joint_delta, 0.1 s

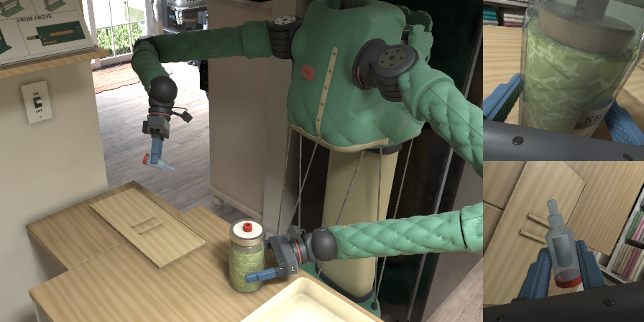R joints 76 50 -82 124 -115 63 -66, 699 -82 210, 37 41 -83, 49 67 55, 30. L joints 53 75 -96 126 -53 -37 -61, 643 297 61, 89 -42 -19, -43 -90 0, 91. Torso joints 753. Base. Camera 1210 1044 874, -52 -71 -48, -81 58 2

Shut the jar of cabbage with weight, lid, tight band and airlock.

R496474489517418431411470 L500499500499500501501479 T501 B500500500
